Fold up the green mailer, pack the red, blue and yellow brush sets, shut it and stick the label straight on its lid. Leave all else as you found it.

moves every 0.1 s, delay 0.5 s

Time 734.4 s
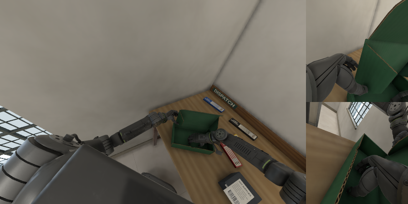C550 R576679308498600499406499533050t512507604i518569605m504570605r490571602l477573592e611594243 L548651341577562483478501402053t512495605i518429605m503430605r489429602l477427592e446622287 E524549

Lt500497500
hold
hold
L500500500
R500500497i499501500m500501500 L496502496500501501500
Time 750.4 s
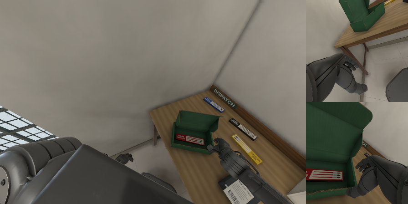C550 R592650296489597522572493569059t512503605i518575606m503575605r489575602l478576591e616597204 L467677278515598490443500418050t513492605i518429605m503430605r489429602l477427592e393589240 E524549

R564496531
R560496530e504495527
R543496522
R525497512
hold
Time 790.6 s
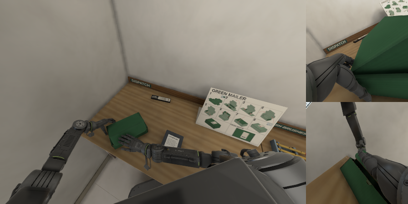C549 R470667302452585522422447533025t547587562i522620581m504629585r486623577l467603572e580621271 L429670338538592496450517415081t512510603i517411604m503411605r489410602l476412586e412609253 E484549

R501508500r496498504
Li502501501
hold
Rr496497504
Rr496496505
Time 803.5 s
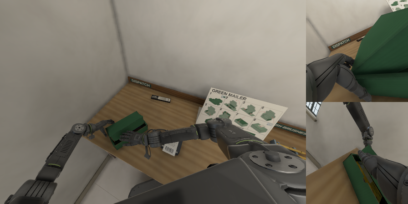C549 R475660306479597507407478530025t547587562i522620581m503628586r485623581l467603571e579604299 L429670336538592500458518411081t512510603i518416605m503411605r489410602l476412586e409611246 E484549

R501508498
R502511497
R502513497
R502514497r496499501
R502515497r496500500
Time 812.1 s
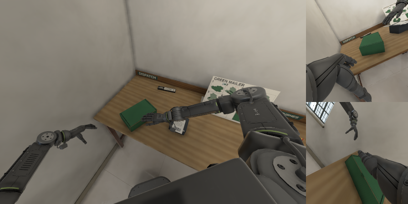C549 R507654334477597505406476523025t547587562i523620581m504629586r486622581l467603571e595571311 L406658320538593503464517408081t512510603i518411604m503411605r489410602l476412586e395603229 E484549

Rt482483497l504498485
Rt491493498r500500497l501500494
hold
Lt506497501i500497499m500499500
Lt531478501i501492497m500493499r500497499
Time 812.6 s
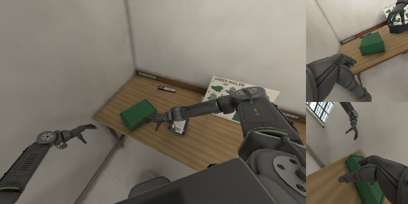C549 R507654334477597505406476523078t526500606i520591604m505592605r492534562l481533560e595571311 L405658320538593503464517408081t512510603i518411604m503411605r489410602l476412586e395603229 E484549

Lt549452489i503479488m500481496r499489496l498496498
Lt544430472i504475482m501470487r497476487l494491493
Lt512424460i504476481m501470483r497474483l492488490
Lt487443467m501483489r497481486l493489490
Lm500492493r498489490
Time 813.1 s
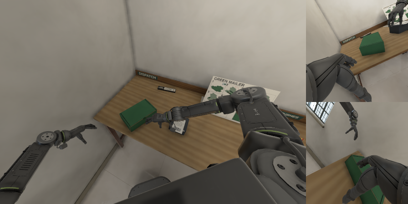C549 R507654334477597505406476523081t513490603i520589604m505590605r492534556l482532550e595571311 L405658320538593503464517408081t513510603i518411604m503410605r489410602l476412586e395603229 E484549

Lt490490495m500496496l498497496
Ri500499500m500499500 Lt494497499r500498498l499498498
R499499496502504502500t500506501i500490501m500494500 L513497505499499504500t497499500i500499499l499498498
R500499493505510503500t500511501i500485501m500488500 L533494514496498510500t497498499m500499499
R503499492509516504500t500511501i500486501m500488500 L551492522494497515500i500499499r500499499l499498498
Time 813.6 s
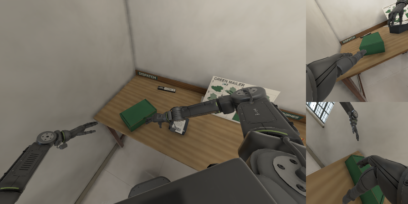C549 R507654334477597505406476523081t513490603i520589604m505590605r492534556l482532550e595571311 L405657320538593503464517408033t561425569i522382585m504376590r486383586l469401577e395603229 E484549

R508499493511520505500t500512500i500488500m500488500 L562489527493497518500t499499499l499498498
R511498495512522505500t500511500i500488500m500488500 L566488529493497519500t499499500r500499498
R511498495512523506500t500512500i500490500m500488500 L566488531493496519500t501500500l500499498
R510498495512523506500t500511500i500495500m500490500 L565489531493496519500t501500500l500500499
R508499494512523506500t500504500i500498500m500495500 L564488531493495519500r500499499l500501501
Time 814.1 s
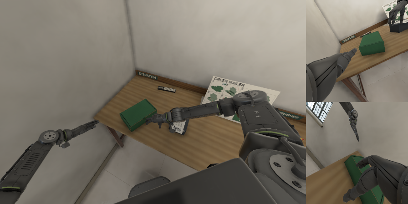C549 R506654333475597508407474526075t513495604i520580605m505584605r492534556l482532550e598576307 L409657321534594501464514408025t547414563i523379582m504372586r485378582l467397573e395602229 E484549

R508499493512523506500t500503500m500497500 L552489525495496516500t501500500r500499499
R508499492512523506500i500498500 L533492516497497511500
R508499492512523506500t500506499i500496499m500496499r500500498l500501499 Lr500499498
R508499491512522506500t500502500i500499500m500499500r500500499l500501500
R508499491512522506500i500501500r499500500 L500499499
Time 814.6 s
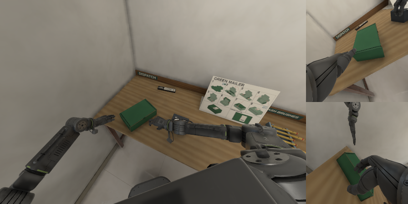C549 R508653331474592528419463545040t513512605i520563605m505566605r492534556l482532550e605597284 L433654332510599491466495406025t547413563i523379581m504371586r485379583l466396571e400604243 E484549

R509500491511522506500r500500501e466526433 Lt499500500r500499499
R510501491511523506500t500499500l500499500e461522435 Lr500498498
R510501491511523506500
R510502491511523506500 Lr500498498
R511502490510522506500
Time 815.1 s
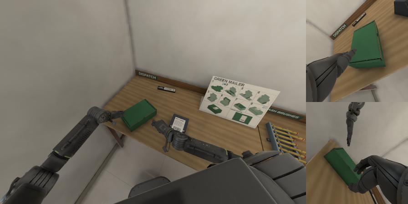C549 R511653330478584549438449560031t513518604i520560605m505561605r492534555l482533550e600612260 L446651338496599487471486405025t548413562i523379581m504371586r485379583l466397572e409606254 E484549

R512503490510522506500
R513503490510522506500
R515503491510522506500
R516503491510522506500
R518504491510522505500e484504496
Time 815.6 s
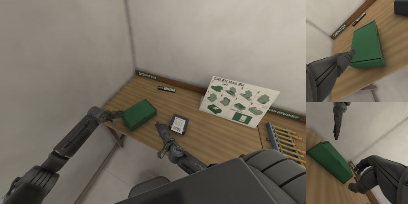C549 R515653327489574566463436567034t513516605i520562605m505562605r492534555l482532550e586621235 L446651339496599487471486405025t547413562i523379581m504371586r485378581l466397572e409606255 E484549

R520506490510523505500e484504498
R524507489509523505500
R528509489509523505500
R534512488508523504500
R540515487507524503500
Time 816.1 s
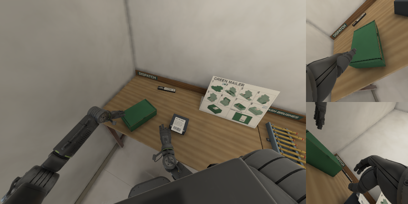C549 R522654324507564577491424564034t513516604i520562605m505562605r492534555l482532550e573623225 L446651339496599487471486405025t547413562i523379581m504371586r485378581l466397572e409606255 E484549

R535513488505519502500
R524509492503513502500
hold
hold
hold
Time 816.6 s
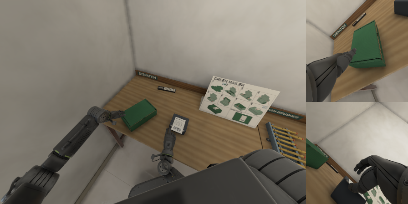C549 R532657320525556579513417554034t513516604i520562605m505562605r492534555l482532550e569623224 L446651339496599487471486405025t547413562i523379581m504371586r485378581l466397572e409606255 E484549

hold
hold
hold
hold
R500500500
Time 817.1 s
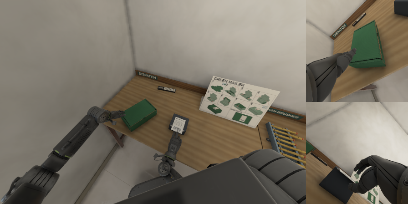C549 R541660317538553576524415547034t513516604i520562605m505562605r492534555l482532550e566624223 L446651339496599487471486405025t547413562i523379581m504371586r485378581l466397572e409606255 E484549

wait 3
R503503506
R506507513
R508509518500499500500
R509508519
R509504518
R509502516
R508500516
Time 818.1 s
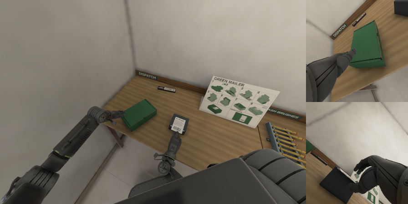C549 R541661318538553576524415547034t513516604i520562605m505562605r492534555l482532550e566624224 L446651339496599487471486405025t547413562i523379581m504371586r485378581l466397572e409606255 E484549

R508500515
R506500511
hold
hold
hold
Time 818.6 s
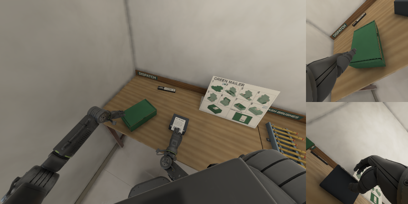C549 R545663326537553576523415548034t513516604i520562605m505562605r492534555l482532550e567626230 L446651339496599487471486405025t547413562i523379581m504371586r485378581l466397572e409606255 E484549

hold
Rt500505500i500495500m500495500
hold
Rt500505500i500495500m500495500
R501499499t500504500i500495500m500495500
Rt500504500i500495500m500495500
Rt500504500i500495500m500495500
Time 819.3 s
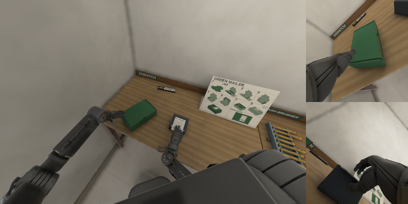C549 R546663329537553576523415548034t513516604i520562605m505562605r492534555l482532550e567626232 L446651339496599487471486405025t547413562i523379581m504371586r485378581l466397572e409606255 E484549

Rt500504500i500495500m500495500
Rt500505500i500495500m500495500
Rt500505500i500495500m500495500
Rt500505500i500495500m500495500
Rt500505500i500495500m500495500
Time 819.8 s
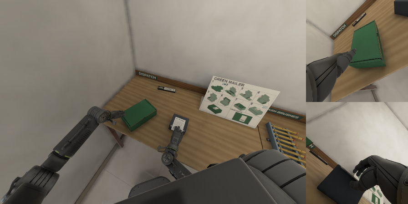C549 R546663329537553576523415548020t513522605i520555605m505554605r492534555l482532550e568626232 L446651339496599487471486405025t547413562i523379581m504371586r485378581l466397572e409606255 E484549

Rt500505500i500495500m500495500
Rt500506500i500498500m500500499
Rt500504499i499497499m500497498
Rt501510496i499494497m500494496r500500498l501501499
Rt501514494i498491496m500491496l501500498
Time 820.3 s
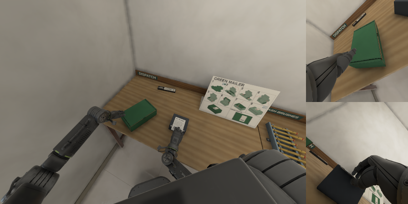C549 R546663329537553576523415548006t513529605i520548606m505547605r492534555l482532550e568626232 L446651339496599487471486405025t547413562i523379581m504371586r485378581l466397572e409606255 E484549

Ri498491496r500500497
Rm499490496l501500498
Rr500500498l501500498
Rr500500498
Rm499491496r500500498l500500498
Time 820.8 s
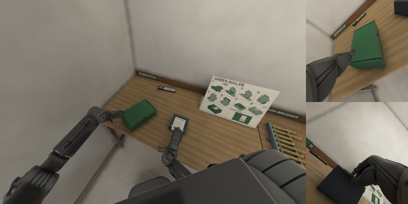C549 R546663329537553576523415547000t513533604i520546606m505546605r492534555l482533549e568626232 L446651339496599487471486405025t547413562i523379581m504371586r485378581l466397572e409606255 E484549

Rt502511496r500500498l500500498
hold
R500498500r500500498l500500498
R501492501
R501485502
R502479503
R502475504i498492497r499501499l500501500
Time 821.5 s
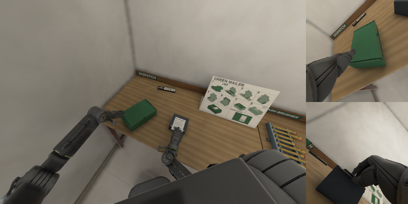C549 R546663329537552577523415547000t513534604i520545605m505546606r492533551l483533546e568626232 L446651339496599487471486405025t547413562i523379581m504371586r485378581l466397572e409606255 E484549

R503472505
R504471506e510498501
R505468508e513498505
R505467509r500501499l500501499
R505466509
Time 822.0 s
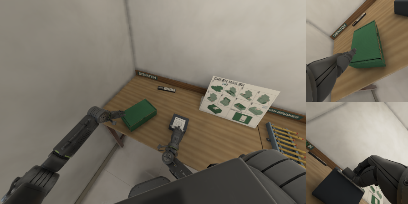C549 R546659330537553576523415548000t513535604i520544605m505544605r492533549l482533544e568625231 L446651339496599487471486405025t547413562i523379581m504371586r485378581l466397572e409606255 E484549

R504465507
R502464504
R501469501
R501480499
hold
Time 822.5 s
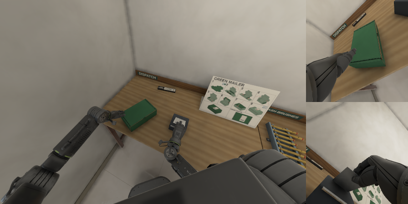C549 R548648333537553576523415548000t513535604i519543605m505543605r491534548l482534544e572625231 L446651339496599487471486405025t547413562i523379581m504371586r485378581l466397572e409606255 E484549

hold
hold
hold
R489500504500495500500
R478501509500489500500
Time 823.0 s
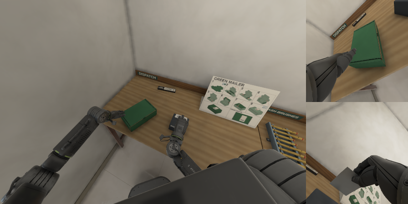C549 R549635335537553576524415548000t513535604i519543605m505543605r491535547l482535543e573624230 L446651339496599487471486405025t547413562i523379581m504371586r485378581l466397572e409606255 E484549

R469501513500485500500
R466501515500483500500
R465502515500483500500
R465502516500482500500
R464502515500482500500
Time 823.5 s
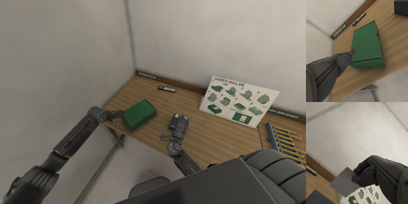C549 R548634335536553576523415548000t513535604i519543605m505543605r491535547l482535543e574624230 L446651339496599487471486405025t547413562i523379581m504371586r485378581l466397572e409606255 E484549

R464501516500482500500
R464501515500482500500
R464501516500482500500
R464501516500482501500
R464502516500482501500
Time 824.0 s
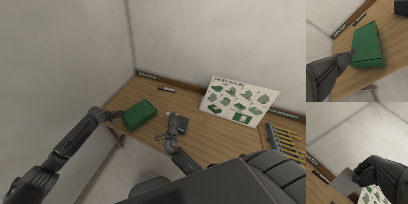C549 R533635342517553583511415552000t513535604i519543605m505543605r491535547l482535543e574625238 L446651339496599487471486405025t547413562i523379581m504371586r485378581l466397572e409606255 E484549

R465501516500482500500
R465502516500482500500
R465501516500482500500
R464501516500482500500
R464501516500482500500
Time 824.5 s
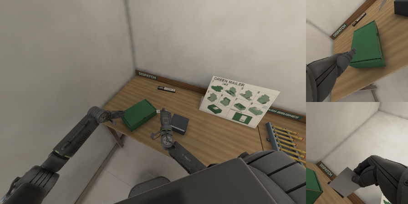C549 R519636349499553585499415553000t513535604i519543605m505543605r491535547l482535543e574626246 L446651339496599487471486405025t547413562i523379581m504371586r485378581l466397572e409606255 E484549

R465502516500482500500
R465502517500482500500
R465502517499482500500
R465501517499483500500
R465501516499483500500
